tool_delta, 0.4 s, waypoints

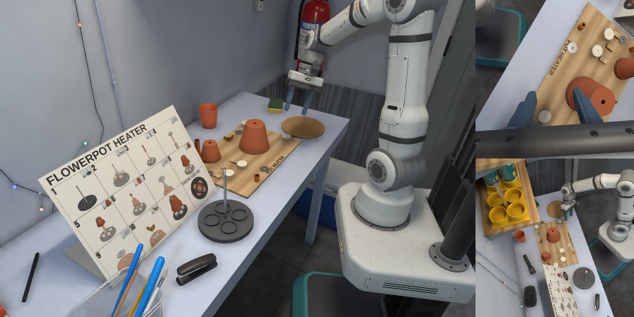R 199 515 1031, -25 93 -28, -96 -27 -3, 52. Camera 1500, 0 57 82, 100 0 0

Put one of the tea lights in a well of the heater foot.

R469488529469499570500
